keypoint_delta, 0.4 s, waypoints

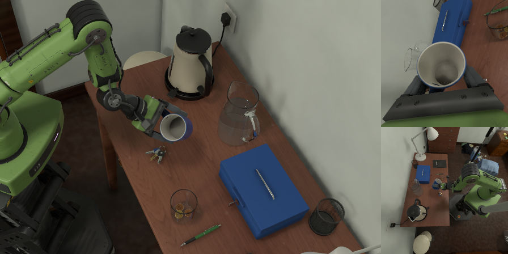R 45 1212 834, 81 59 1, -42 60 -68, 79. Camera 1409, 6 82 57, 100 -7 0

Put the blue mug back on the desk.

R429498629466549518502491490
